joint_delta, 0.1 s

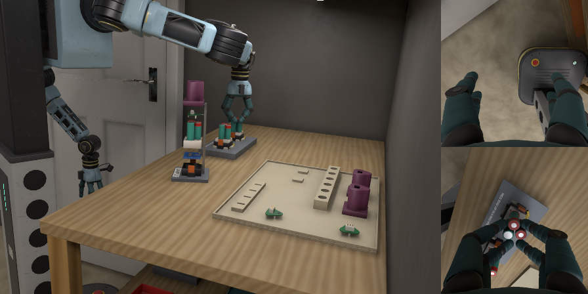R joints 69 37 -79 83 74 -87 75, 526 -186 955, -1 0 -100, 86 -51 -1, 20, tips 19 -19 131, 19 18 131, -19 10 128, -19 -9 128. L joints -9 38 -56 78 -161 43 -41, 182 249 588, 0 0 -100, 0 -100 0, 112, tips 19 66 131, 19 -66 131, -19 -66 131, -19 66 131. Torso joints 791. Base. Camera -372 -1151 1224, 63 73 -27, 77 -64 5

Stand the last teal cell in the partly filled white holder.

R510511504517503486495502t500500500i500502500m500505502r500494502 Lr500500500 B500500500
